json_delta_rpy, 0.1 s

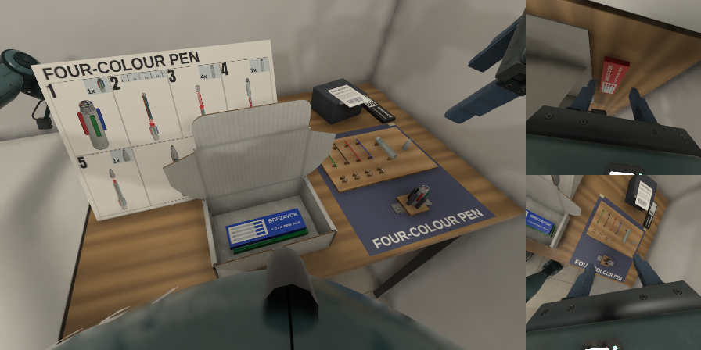R 390 -219 1061, 50 0 -87, 78 -44 45, 68. L 580 411 819, 22 -57 -79, 94 35 0, 59. Base. Camera 107 6 1201, 66 5 -75, 8 -100 0

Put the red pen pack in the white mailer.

{"left": {"position": {"x": 0.0, "y": 0.5, "z": -9.1}, "rotation": {"roll": 0.0, "pitch": -0.1, "yaw": -0.2}}}
